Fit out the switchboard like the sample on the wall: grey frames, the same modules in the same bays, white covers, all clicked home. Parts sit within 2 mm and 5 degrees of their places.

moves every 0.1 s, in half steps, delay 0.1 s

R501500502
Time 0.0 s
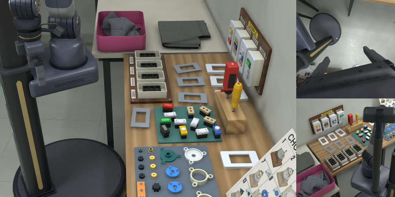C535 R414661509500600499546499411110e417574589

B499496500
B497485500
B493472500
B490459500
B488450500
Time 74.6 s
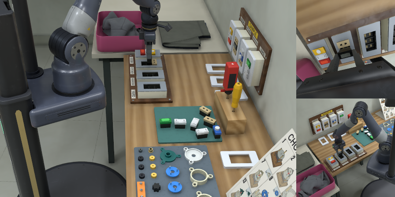C535 R504712637500600500506500400043e466587600

R499512498
R499518498
R500520497
R500522497
R499522498
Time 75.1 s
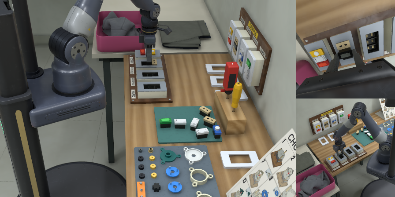C535 R504716637500600500506500400043e468589602

R499520498
R499526498
R499528498
R500532497
R500526497
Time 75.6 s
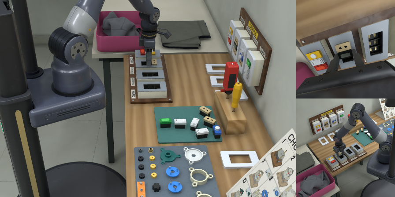C535 R504721637501600500506500400043e470591604

hold
hold
R499510498
R499502498498500501510
R499500498498500501508
hold
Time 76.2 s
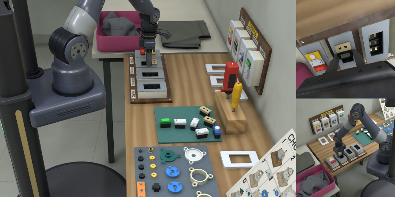C535 R504721637500600500506500400050e471592604

R500498497
R500494497
R500474497
R502456493
R516456475501496502500
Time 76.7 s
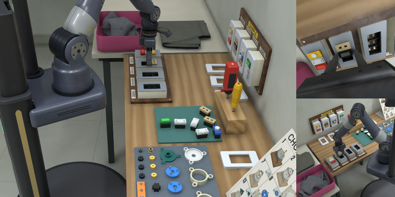C535 R504718637500600500506500400051e470591603

R530470451501488502503
R550486421500482500500
R566494400500478500500
R572500391500474500500
R570500390500474500500
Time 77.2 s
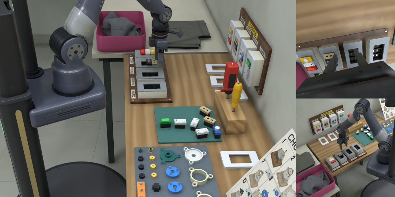C535 R517712617499600500521500402054e472587592

R572500391500474500500
R573500390500474500500
R572500391499474498500
R572500388499474498500
R573500387499474498500
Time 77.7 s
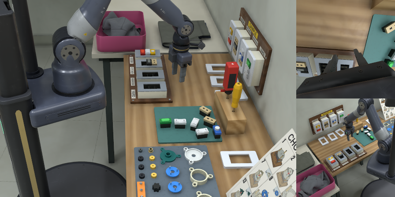C535 R536712587499600500544501410054e482589577

R575500389502474499500
R573502393502474499500
R568506396499476498500
R553522416499480498500
R538538441499486498500
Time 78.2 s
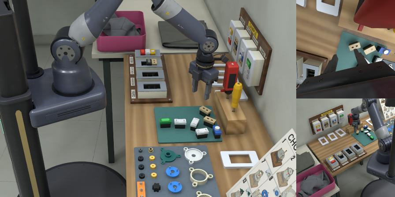C535 R556713558499600501564501423054e493597562

R519540469499492498500
R505532491
R500518500
R498508501
R498502501
